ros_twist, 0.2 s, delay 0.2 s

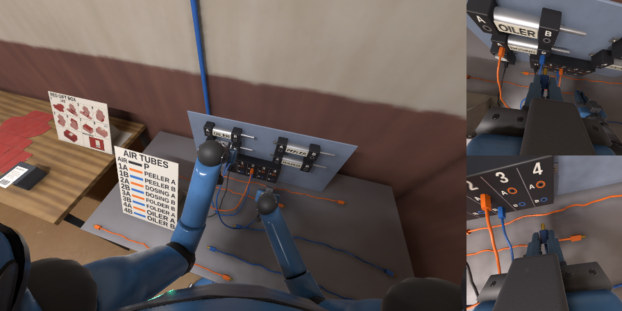R 513 -143 853, 62 -17 -77, -26 -97 0, 16. L 561 40 1076, 62 -17 -77, -26 -97 0, 16. Base. Camera 105 3 1638, 62 3 -78, 4 -100 0

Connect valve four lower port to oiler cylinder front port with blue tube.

right_twist: {linear: {x: 0.052, y: -0.015, z: -0.032}, angular: {x: 0.00, y: 0.00, z: 0.00}}
right_gripper: {position: 0.000}
left_twist: {linear: {x: 0.053, y: -0.015, z: -0.028}, angular: {x: 0.00, y: 0.00, z: 0.00}}
left_gripper: {position: 0.000}
cmd_vel: {linear: {x: 0.000, y: 0.000}, angular: {z: 0.00}}
